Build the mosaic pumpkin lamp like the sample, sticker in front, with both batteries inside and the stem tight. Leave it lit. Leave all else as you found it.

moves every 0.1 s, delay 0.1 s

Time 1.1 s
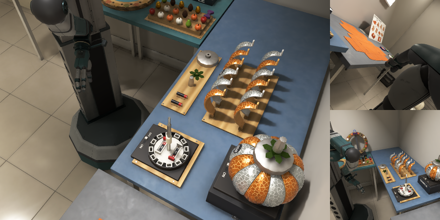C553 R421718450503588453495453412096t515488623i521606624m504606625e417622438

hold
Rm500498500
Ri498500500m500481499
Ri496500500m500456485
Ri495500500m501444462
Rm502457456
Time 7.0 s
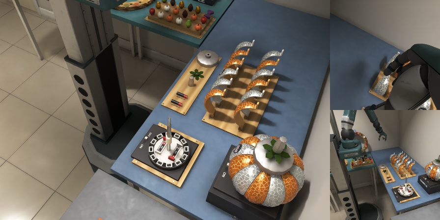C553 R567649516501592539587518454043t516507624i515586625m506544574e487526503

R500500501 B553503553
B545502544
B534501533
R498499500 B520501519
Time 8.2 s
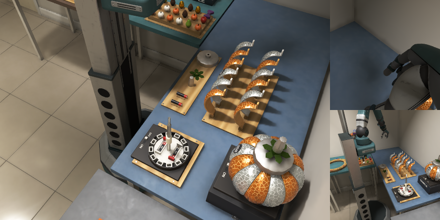C553 R589649530494592538594518472043t516507624i515586625m506544574e513526501

R485517481503513509500
R478525472504519513500
R473529466505524515500
R470531463505527516500
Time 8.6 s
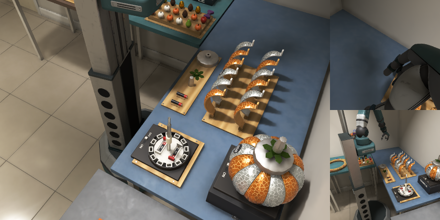C553 R582656523490589544585530458043t516507624i515586625m506544574e515527499

R470532463504528516500
R471533462504529516500
R471533461503530515500
R470532461503531515500
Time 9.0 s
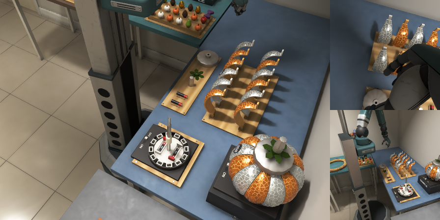C553 R569670508491583555551551431043t516507624i515586625m506544574e522530495

R469532461502532515500
R469531462502533514500
R469532463501534515500
R470532464501535515500
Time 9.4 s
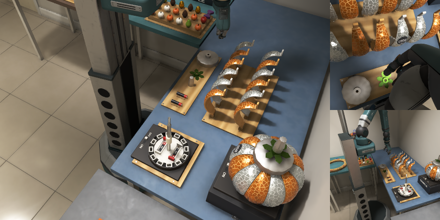C553 R556684492501580560500560420043t516507624i515586625m506544574e533538486

R470532466501536515500
R470532468500537515500
R471532469500537515500
R471531469500538516500
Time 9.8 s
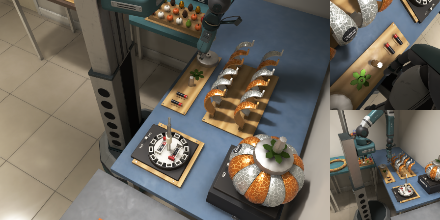C553 R542698476515581557445555437043t516507624i515586625m506544574e541551468

R472531469500539516500
R471530468500539517500
R471529467501539518500
R471527467502539519500
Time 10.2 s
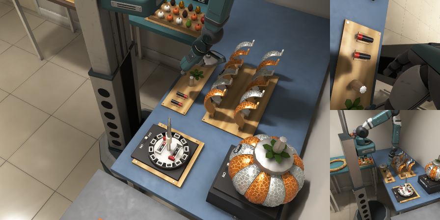C553 R529712460525585546409537482043t516507624i515586625m506544574e540567445

R472526467502537519500
R475524470503532518500
R480523476503526515500
R488522486501516509500
